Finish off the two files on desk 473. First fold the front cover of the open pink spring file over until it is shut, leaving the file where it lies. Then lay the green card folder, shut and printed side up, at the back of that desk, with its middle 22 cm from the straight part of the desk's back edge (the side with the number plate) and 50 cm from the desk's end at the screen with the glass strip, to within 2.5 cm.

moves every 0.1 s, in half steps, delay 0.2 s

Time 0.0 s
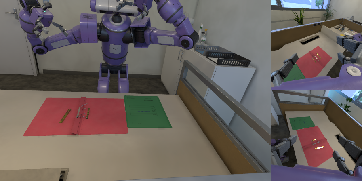C529 R398554478571557459455492411128e335590544 L489514479440544433420464548128e586545504

hold
R502508499502502499500 L495506487496504501500
R507522497506504498500 L486514465493512505500
R512538491511508496500 L476526443490522506500
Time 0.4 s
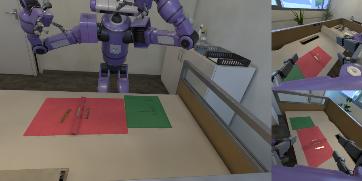C529 R398554478571557459455492411128e335590544 L489514478440544433420464548128e586545504

R511548485513512495500 L470536424485528510500
R509554484515514494500 L470548417483530511500
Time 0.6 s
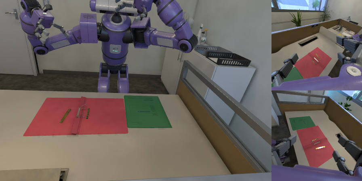C529 R399557477571558459453495412128e336591545 L487516474435541436424464554128e585550503

R507554484515514494500 L473560420482528509500
R504554483513514495500 L479572429486524508500
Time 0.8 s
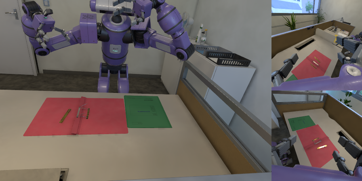C529 R400563475570559459449501414128e336593547 L483521465426535442433465565128e583562501

R503554480511516496500 L486582437490518506500
R503554480512516498500 L494590446493512505500
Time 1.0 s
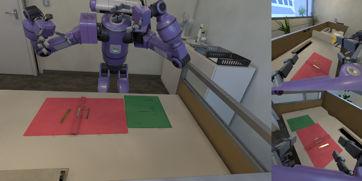C529 R401569474569559459444507417128e337596549 L481528456419529448441467574128e579575500

R501554480512516498500 L502596454496506501500
R500554478510516498500 L507600463499498498500e491568538
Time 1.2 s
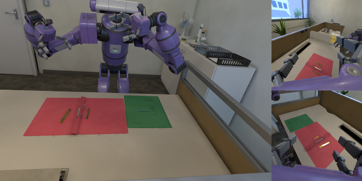C529 R401575471567560457439512421128e338598552 L479538449415525453447468579128e576587502

R500554478510518498500 L509602469505492496500e494558541
R501556480510518498500 L511604472509488495500e501546540
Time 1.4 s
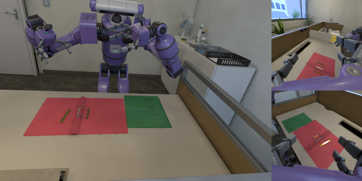C529 R401581469566561456435516426128e339600554 L480548444415525454448469580128e575595506

R502556482510518498500 L516604475510484492500e505538541
R502556484510518498500 L517604476513480490500e502534538
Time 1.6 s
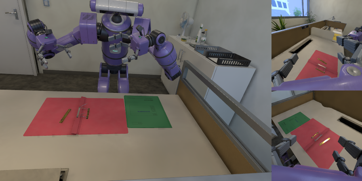C529 R401587466563563454430520431128e340602555 L481560441417527452445468577128e574602511

R502556484509518501500 L516602475513476490500
R505556485509518501500 L515604473515474488500
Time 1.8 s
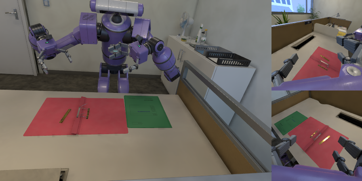C529 R401594464560564452426523437128e341604557 L483572438421532448439467572128e575607516

R506556487508520499500 L517604472516472487500
R506556489506520500500 L519602471518470486500
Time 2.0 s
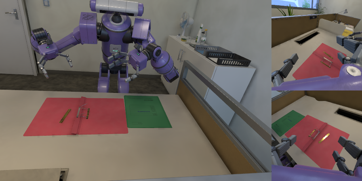C529 R402600463557566451422525443128e342605559 L484583435427538443431466564128e574610520

R509556490506518500500 L516600470518470486500
R510556492506518500500 L514596469519470488500
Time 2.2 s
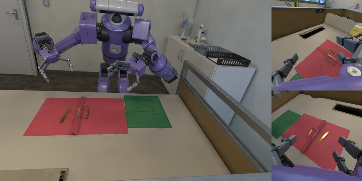C529 R403606461553567449418527450128e343607560 L486595432436545438423465554128e573613522

R511558496506520500500e523530515 L513592467519470488500
R512556498506520500500e527534515 L513588467518470486500
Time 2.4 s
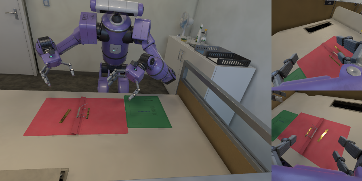C529 R404613460550568447415529457128e345609562 L488606429446552434416466542128e571616523

R514556499504518500500e527530513 L510586466518470486500
R515556501504518500500 L510584464519470488500
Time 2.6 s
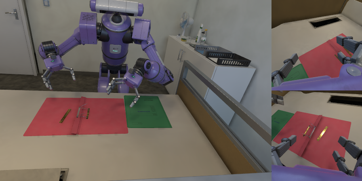C529 R405619460546570445412530464128e347613563 L489616425456560433410467530128e567619522

R517556504504518500500 L510582464519470488500
R519550504504516499500 L508574465516472487500
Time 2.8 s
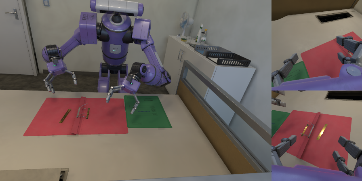C529 R407626459542571443409530471128e350616565 L490626421467566433406470517128e562621520

R517546504504516499500 L505568468517474489500
R513538506504512500500 L503554473514478492500e465496471
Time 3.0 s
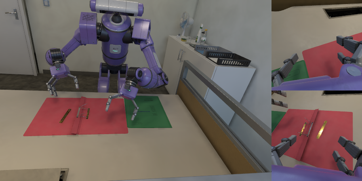C529 R409632460538572441407531478128e354619567 L492635417477572435404473504128e557623517

R511528506503508501500 L503540480510484494500e487484473
R508516503500506500500 L504524488505490496500e498484479
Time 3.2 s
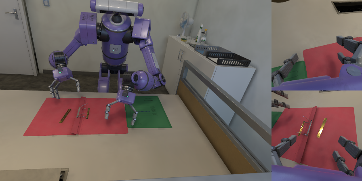C529 R410636460535572440407532484128e357623569 L492642413486577438403477493128e552623514

hold
hold
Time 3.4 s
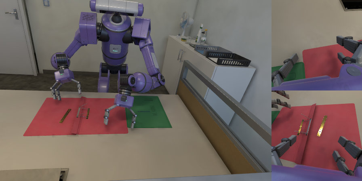C529 R412639461533573440406531486128e360625570 L492646411491579439403480487128e550622511

hold
hold
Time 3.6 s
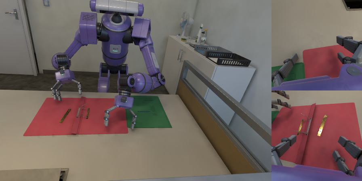C529 R412639461533572439406531487128e361626571 L492647411492579439403480486128e550621510

R500504500 L499504498
R497508499 L497508499e505494496
R497512499 L496510500e507492495
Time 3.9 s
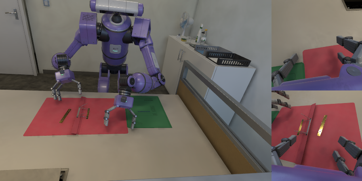C529 R412639461533572439406531487128e360625570 L492647411492579439403480486128e550621510

R497512499 L497510499e507492495
R500510500 L500510500e509492496
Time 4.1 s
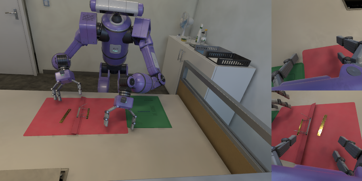C529 R411640461533573439406531487128e361626571 L492648411492579439403480486128e550621510

R500508500 L500508500e509494496
R500508500 L500512500
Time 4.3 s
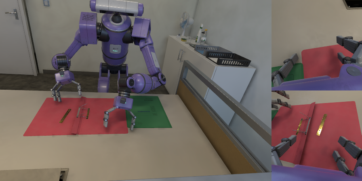C529 R411642461533573439406531487128e361626571 L492649411492579439403480486128e551620509

R500500500 L500500500500500500500
hold
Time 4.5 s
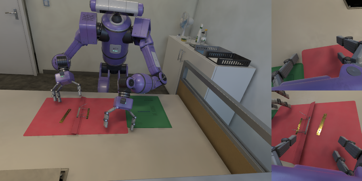C529 R411642461533572439406531487128e361626572 L492649411493579439403480486128e552619509

hold
hold
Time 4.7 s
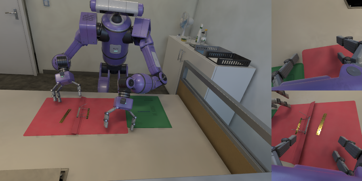C529 R411642461532573439406531487128e361626572 L492649411493579439403481486128e552619509

L500502500501500502500
hold
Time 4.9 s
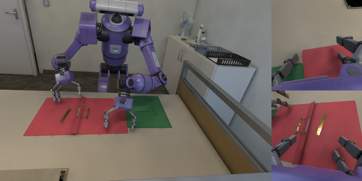C529 R411642461532573439406531487128e361626572 L492649411493579439403481486128e552619509

L497502499
R500506500 L491502499501502502500
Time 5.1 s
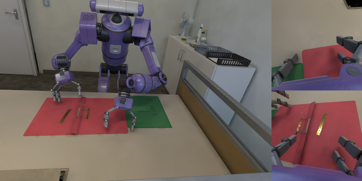C529 R411642461533573439406531487128e361626572 L492649411493579439403481486128e552619509

R500508500 L485502499501502504500
L478502498
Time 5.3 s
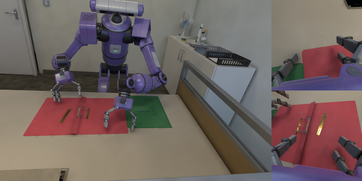C529 R411642461533573439406531487128e361626572 L492649411493579439403481486128e552619509

R502506499 L477500496500500504500
L486488497498500516500
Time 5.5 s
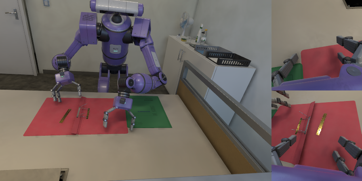C529 R411642461532572439406531487128e361626572 L491649411492579440403480487128e552619508

L499476498496500527500
L506466500496500534500
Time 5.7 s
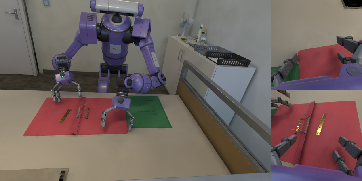C529 R411643461532573439406530487128e361626572 L488648410491579440403479487128e550619507

L507462502495500536500
L506460500495500536500
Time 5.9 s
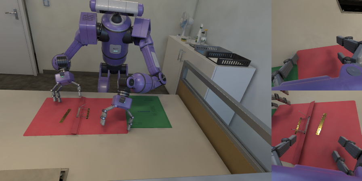C529 R411643461532573439406530487128e361626572 L488646410483577439406469487128e552620510

L508460499495500536500
L508456499495500536500
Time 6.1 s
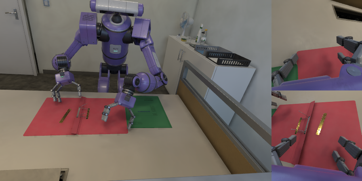C529 R411643461532573439406530487128e361626572 L489642411473573438411456488128e555621513

L509456501494500534500
L509454501494500534500
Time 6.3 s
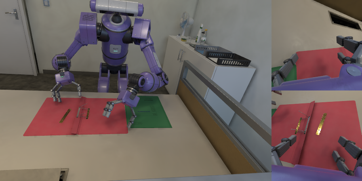C529 R411643461532573439406530487128e361626572 L490637410463568436418444489128e557622516

L506456500494500534500
L502456499496500527500
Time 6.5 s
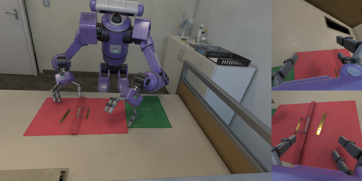C529 R411643461532573439406530487128e361626572 L491632411454561435426433490128e559623519

L496456500496500519500
L489456498497500510500
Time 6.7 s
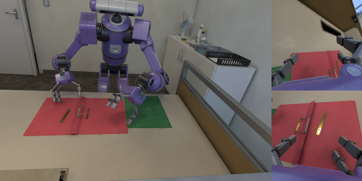C529 R411643461532573439406530487128e361626572 L491627411446553434436424491128e560624522

R504504500 L481456496500500504500
R507504502 L470456494
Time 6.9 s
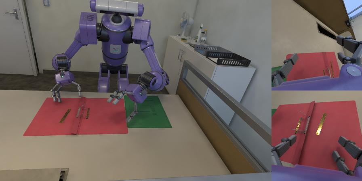C529 R411643461532573439406530487128e361626572 L491622411443547433442419492128e560624522

R509504501 L461456494
R508504499 L457458493499500498500
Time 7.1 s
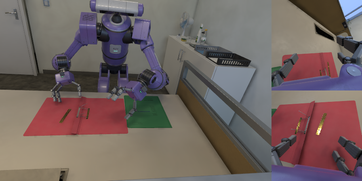C529 R411643461532573439406530487128e361626572 L489617411442546433444418492128e559624520

R508504499 L455460494500500496500
R508504499 L455462494500500496500
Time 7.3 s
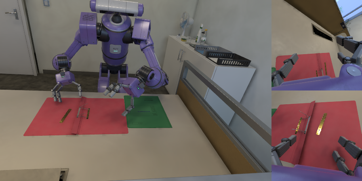C529 R412643461532573439406530487128e361626571 L485612410442546433444418492128e557622517

R506504500 L461466494500500496500
L477480496
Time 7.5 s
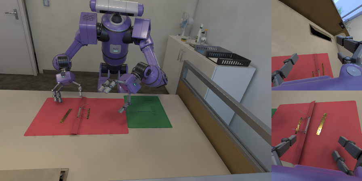C529 R412643461532573439405530487128e362627571 L480607409442547433442419492128e554621512

hold
hold
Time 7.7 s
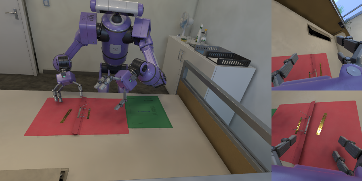C529 R413643461532573439405530487128e362627571 L475603409443548433441420492128e551619508

L504504499
R500504500 L513518499502500493500
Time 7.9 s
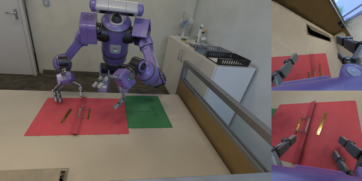C529 R413643461532573439406530487128e362627571 L474603409444549433441420492128e551618507

R497504499 L522536502502500484500
R496506500 L532550505503500475500
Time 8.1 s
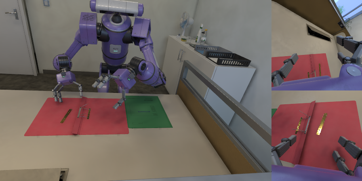C529 R413643461532573439406530487128e362627571 L475603408443548433441420492128e551618507

R496508500 L536558505505500468500
R496508500 L534558504505502468500
